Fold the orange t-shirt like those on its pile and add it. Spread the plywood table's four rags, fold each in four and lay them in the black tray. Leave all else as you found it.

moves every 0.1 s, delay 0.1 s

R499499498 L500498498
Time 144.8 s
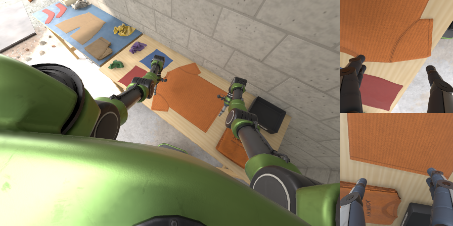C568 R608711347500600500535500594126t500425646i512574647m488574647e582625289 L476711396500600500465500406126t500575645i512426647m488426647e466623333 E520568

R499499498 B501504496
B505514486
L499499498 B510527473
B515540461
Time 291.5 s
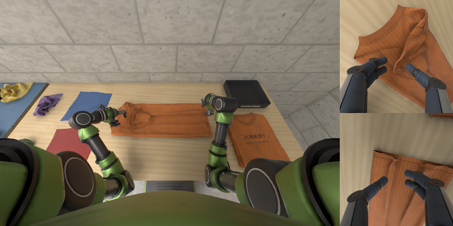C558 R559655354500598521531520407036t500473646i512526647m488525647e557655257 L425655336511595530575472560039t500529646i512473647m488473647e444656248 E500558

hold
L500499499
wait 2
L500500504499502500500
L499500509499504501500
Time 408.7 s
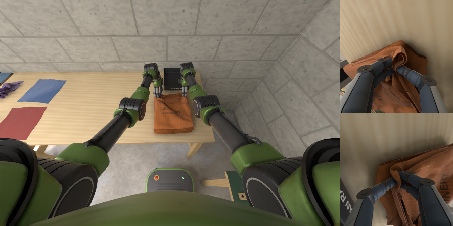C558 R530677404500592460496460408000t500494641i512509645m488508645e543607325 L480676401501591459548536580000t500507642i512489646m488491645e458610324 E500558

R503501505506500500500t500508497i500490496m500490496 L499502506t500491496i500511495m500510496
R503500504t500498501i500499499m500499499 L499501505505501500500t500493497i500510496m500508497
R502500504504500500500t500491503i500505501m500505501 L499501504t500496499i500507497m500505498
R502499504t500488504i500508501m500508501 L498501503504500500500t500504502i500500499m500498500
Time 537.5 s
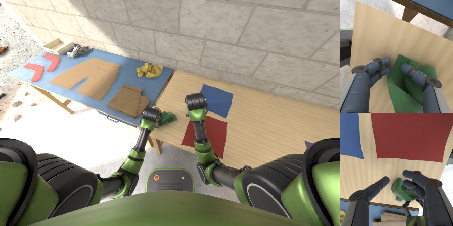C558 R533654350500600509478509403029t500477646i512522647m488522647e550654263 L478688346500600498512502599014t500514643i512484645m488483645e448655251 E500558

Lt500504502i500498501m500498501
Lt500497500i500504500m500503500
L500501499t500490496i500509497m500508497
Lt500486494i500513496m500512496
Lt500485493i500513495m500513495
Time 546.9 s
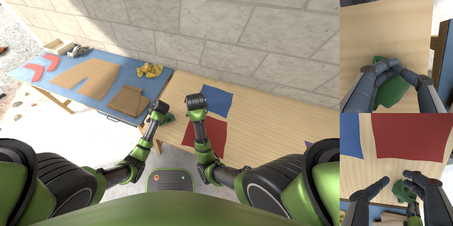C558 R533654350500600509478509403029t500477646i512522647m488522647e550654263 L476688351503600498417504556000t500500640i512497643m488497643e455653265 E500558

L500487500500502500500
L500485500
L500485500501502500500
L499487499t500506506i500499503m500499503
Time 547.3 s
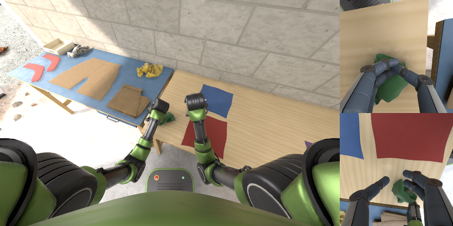C558 R533654350500600509478509403029t500477646i512522647m488522647e550654263 L476685351503600498418504557000t500500640i512497643m488497644e455653266 E500558

L499489499500502500500
hold
L500496499t500497499i500505498m500505498
Lt500499499i500503499m500503499
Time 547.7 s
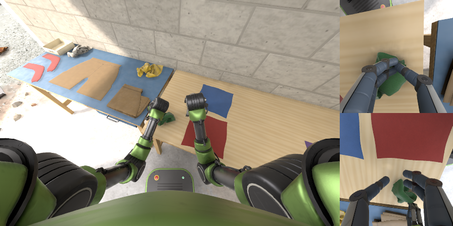C558 R533654350500600509478509403029t500477646i512522647m488522647e550654263 L476682351503600498419504559000t500505645i512495646m488495647e455653267 E500558

Lt500498499
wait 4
Lt500499500i500501499m500501499
L500499500500499500500t500501501i500500499m500500499
Lt500509501i500491500m500491500
Lt500508501i500493501m500493501
L500499500500499499500t500509501i500491501m500491501
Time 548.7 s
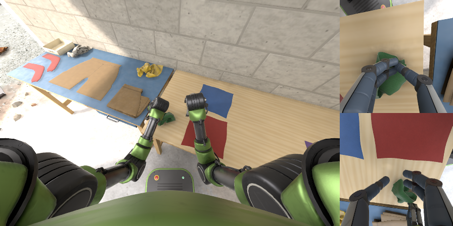C558 R533654350500600509478509403029t500477646i512522647m488522647e550654263 L476681351503600498419504559000t500506645i512494646m488494646e455653267 E500558

Lt500505500i500496500m500496500
Lt500508500i500492500m500492500
Lt500503500i500497500m500497500
L500499499500499500500t500507500i500493500m500492500
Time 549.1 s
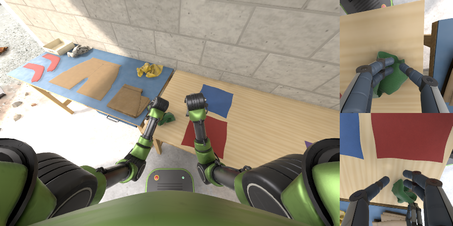C558 R533654350500600509478509403029t500477646i512522647m488522647e550654263 L476681351504600498419504558016t500517646i512484646m488485647e455653267 E500558

Lt500502500i500498500m500498500
L499499500t500507500i500493500m500493500
L499499500500499500500t500502500i500498500m500498500
Lt500506500i500493500m500493500
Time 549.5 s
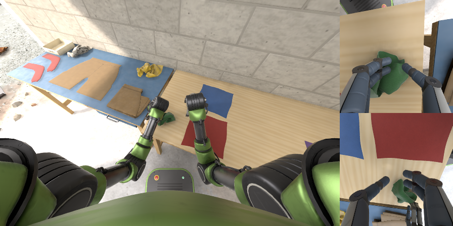C558 R533654350500600509478509403029t500477646i512522647m488522647e550654263 L476681351504600498418504557024t500521646i512480647m488480647e455652268 E500558

L500499500500499499500t500501500i500498500m500499500
Lt500505500i500494500m500494500
Lm500496500
hold
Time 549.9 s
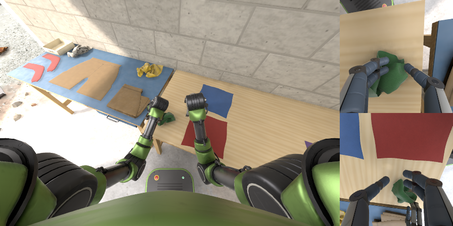C558 R533654350500600509478509403029t500477646i512522647m488522647e550654263 L476681352504600498418505557033t500526646i512476647m488476647e455652268 E500558

L500499499
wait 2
L499501499
L497504499
L496508498499500500500
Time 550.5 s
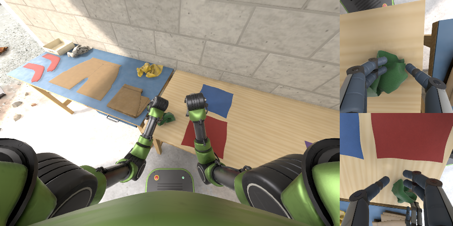C558 R533654350500600509478509403029t500477646i512522647m488522647e550654263 L476681352505600498418505556040t500529646i512472647m488472647e455652268 E500558

L495512498
L495514498
L497515499
L498513499
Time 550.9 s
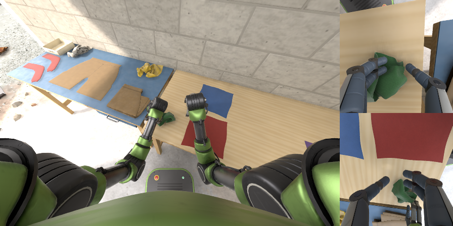C558 R533654350500600509478509403029t500477646i512522647m488522647e550654263 L474684351505600497418506556040t500529646i512472647m488472647e455653267 E500558

L499511499
hold
hold
Lt500501500
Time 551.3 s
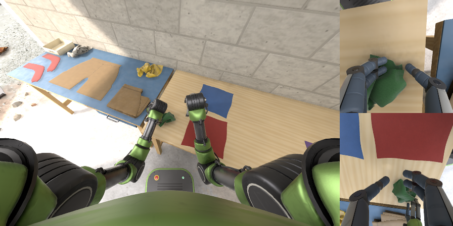C558 R533654350500600509478509403029t500477646i512522647m488522647e550654263 L474688352504600497418505556039t500528646i512472647m488472647e454653266 E500558

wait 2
Lt500498500i500502500m500502500
L501502498t500494499i500505499m500505499
L502502498499500498500t500487496i500510497m500511497
Lt500485496i500511497m500512497
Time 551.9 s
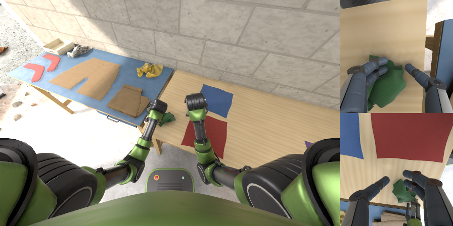C558 R533654350500600509478509403029t500477646i512522647m488522647e550654263 L474688352504600497418505556030t500523644i512477646m488477646e454653266 E500558

L502501498t500482494i500514496m500514496
L501500498t500488497
L501499498t500495499i500506499m500506499
L502499498t500501502i500501501m500502501
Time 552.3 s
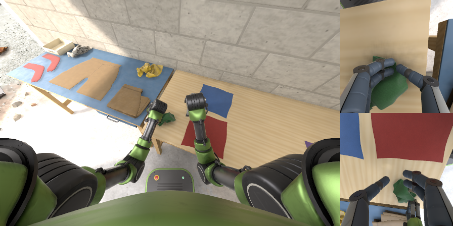C558 R533654350500600509478509403029t500477646i512522647m488522647e550654263 L474689351506600496418507556000t500507639i512489642m488489642e454653266 E500558

L502499498500500499500t500505503i500498502m500498502
Lt500509504i500495503m500494503
L501500498499500499500t500511504i500493503m500492503
L501500498t500508504i500495502m500495502
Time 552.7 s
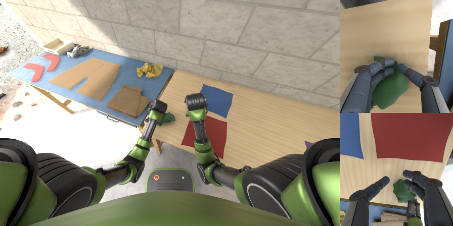C558 R533654350500600509478509403029t500477646i512522647m488522647e550654263 L475688351506600496418507556008t500512642i512486645m488486645e454653266 E500558

L501501498t500507503
L501502498499500499500t500504503i500501501m500501501
Lt500497500i500504499m500505499
L501502498t500489496i500511496m500511496
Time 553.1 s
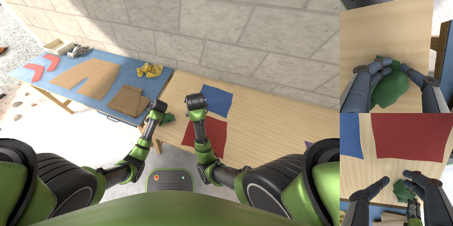C558 R533654350500600509478509403029t500477646i512522647m488522647e550654263 L475688351507600496418508556015t500515644i512483646m488483647e454653266 E500558

L501503498499500498500t500480491i500517493m500517493
Lt500482491i500516494m500515494
L501500498499500498500t500489494
L501499498t500494497i500507498m500507498
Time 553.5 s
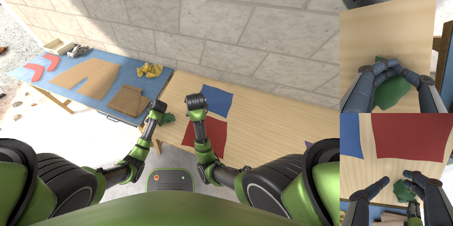C558 R533654350500600509478509403029t500477646i512522647m488522647e550654263 L476689350508599495418510556000t500502639i512496642m488496642e454653266 E500558

L502499498499500499500t500494498i500506498
L502499499499500499500t500492497i500508497m500508497
Lt500490496i500509497m500509497
L501500498t500489494i500510496m500510496
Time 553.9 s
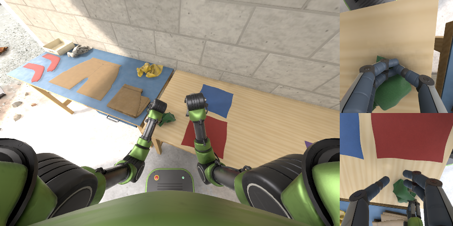C558 R533654350500600509478509403029t500477646i512522647m488522647e550654263 L476689350510599493418512556000t500502640i512496643m488496643e454653266 E500558

L501500498t500488493i500511495m500511495
Lt500487493i500512495m500512495
hold
hold
Lt500487493i500512494m500512494
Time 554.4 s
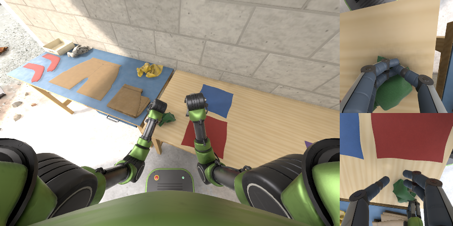C558 R533654350500600509478509403029t500477646i512522647m488522647e550654263 L477689350510599493418512556000t500501640i512498644m488498644e454653266 E500558

Lt500507505i500497503m500497503
Lt500505505i500499503m500499503
Lt500503504
Lt500500502i500503501m500502501
Lt500499502i500504501m500503501
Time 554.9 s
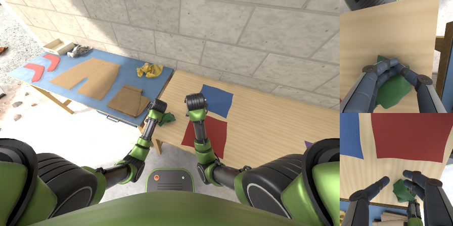C558 R533654350500600509478509403029t500477646i512522647m488522647e550654263 L477688350510599493418512556000t500503644i512496646m488497646e454653266 E500558

L500502499t500498501
L500498498t500495498i500506497m500505498
L500494498501500501500t500490495i500510495m500509495
L500486498502500501500t500495496i500505496m500505496
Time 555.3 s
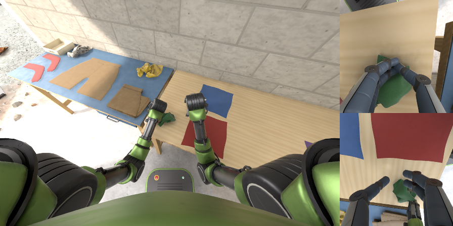C558 R533654350500600509478509403029t500477646i512522647m488522647e550654263 L477688349510599493418512556000t500503645i512498647m488497647e454653266 E500558

L500478497503499502500t500500499i500501498m500501498
L501473495506499502500t500512501i500489500m500489500
L502471493508500502500t500506501i500495500m500495500
L503472491510500502500t500513501i500488500m500488500
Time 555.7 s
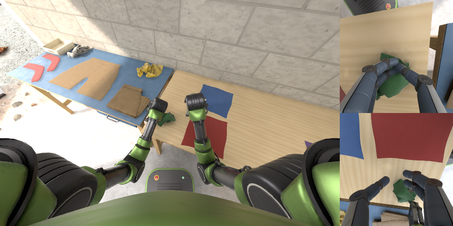C558 R533654350500600509478509403029t500477646i512522647m488522647e550654263 L477681349508600498417508556000t500508645i512494646m488493646e455653266 E500558

L503473490510500502500t500504500i500496500m500496500
L504475489510500502500t500510500i500490500m500490500
L505477489510500501500t500504500i500495500m500496500
L506479488509500500500t500508500i500491500m500492500
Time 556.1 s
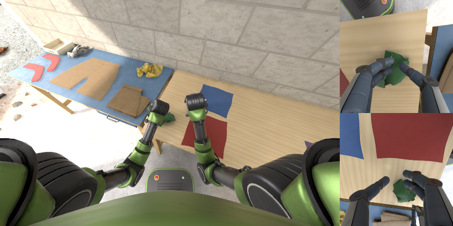C558 R533654350500600509478509403029t500477646i512522647m488522647e550654263 L478673346506599508417500556015t500517645i512485646m488485646e454654262 E500558

L506482488508501499500t500504500i500496500m500496500
L507484488507502498500t500507500i500493500m500493500
L507487487507502498500t500504500i500496500
L507490488506502498500t500504500i500495500m500495500
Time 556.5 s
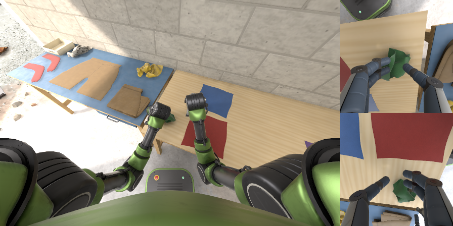C558 R533654350500600509478509403029t500477646i512522647m488522647e550654263 L480667343507598517418496557029t500524645i512478646m488478646e453655258 E500558

L507493490505502498500
L504496494503501499500
L502498497
hold
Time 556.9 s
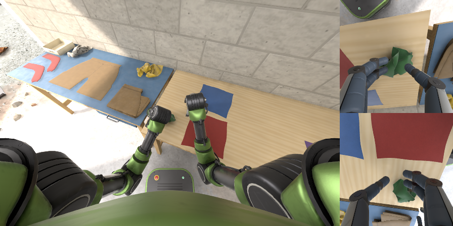C558 R533654350500600509478509403029t500477646i512522647m488522647e550654263 L482665341509597522419494558035t500526645i512474647m488475646e451655255 E500558

hold
L501504501
L503508503
L505515506
L506520508499499500500
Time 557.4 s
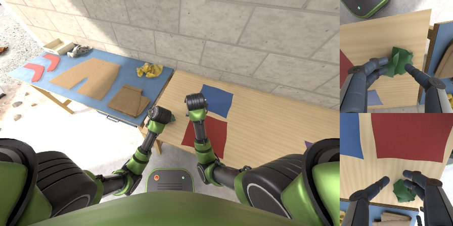C558 R533654350500600509478509403029t500477646i512522647m488522647e550654263 L482666341509597522419494558035t500526645i512474647m488474646e451655254 E500558

L506524510
L506525510499498500500
L506526510499498500500i500501500
L506526509498498500500
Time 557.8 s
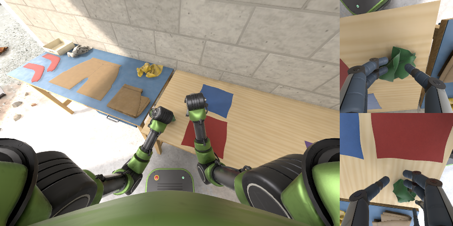C558 R533654350500600509478509403029t500477646i512522647m488522647e550654263 L484673344509597521418495557035t500526645i512474647m488474646e452655255 E500558

L504523507t500496499i500503499m500503499
L503519505t500500501i500501500m500499500
L501512502t500496499i500503499m500503499
Lt500501501i500500501m500500501
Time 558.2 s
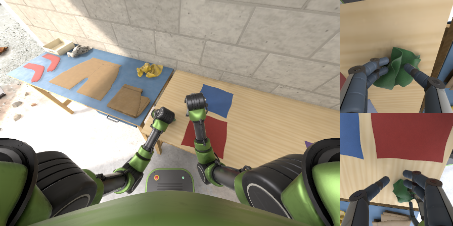C558 R533654350500600509478509403029t500477646i512522647m488522647e550654263 L486681347508598520417496556032t500525645i512476646m488476646e453655256 E500558

hold
hold
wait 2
Lt500497499i500502499m500502499
Lt500493498i500505499m500505499
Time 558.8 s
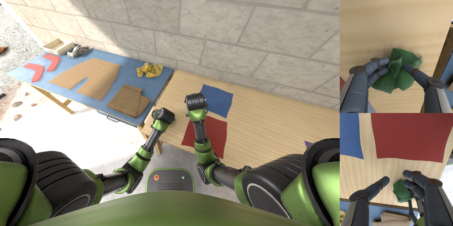C558 R533654350500600509478509403029t500477646i512522647m488522647e550654263 L486683347508598520417496556033t500526646i512476647m488475647e452655256 E500558

Lt500498500i500502500m500501500
Lt500492498i500507499m500506499
Lt500500501i500501501m500502501
Lt500494498i500505499m500505499
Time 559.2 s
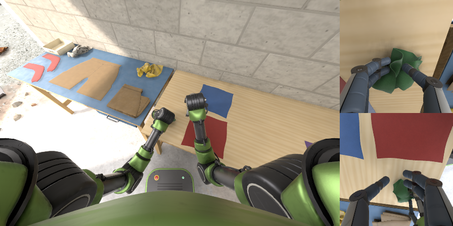C558 R533654350500600509478509403029t500477646i512522647m488522647e550654263 L486683347508598520417496556021t500519644i512481646m488480646e452655256 E500558

Lt500500501i500501500m500501500
Lt500496499i500504499m500503499
Lt500491497i500508498m500508498
Lt500499500i500501500m500501500
Lt500495499i500505499m500505499
